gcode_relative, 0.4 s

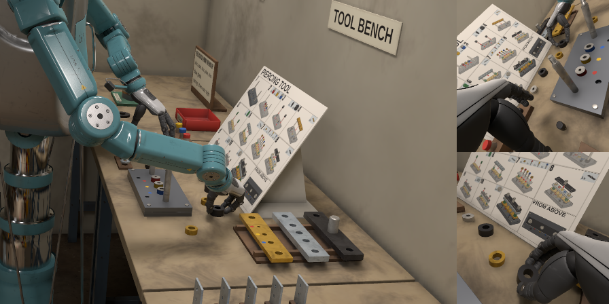R 498 -148 838, -22 41 -88, 89 47 0, 29, tips 15 25 124, 23 69 125, 6 69 125. L 308 140 919, 0 0 -100, -95 30 0, 96, tips 15 12 123, 24 -106 124, 6 -103 125. Base. Camera 325 -1789 1520, 10 95 -31, 99 -7 12

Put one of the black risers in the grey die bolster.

T1 G91 G1 X0.0 Y0.0 Z0.0 A0.0 B0.0 C0.0 S14.2
T2 G91 G1 X0.6 Y-0.6 Z-5.9 A0.0 B0.0 C-2.8 S79.6
T2 M100 (thumb) -0.1 -10.9 0.5
T2 M100 (index) -0.2 15.9 1.5
T2 M100 (middle) 0.2 13.1 0.2
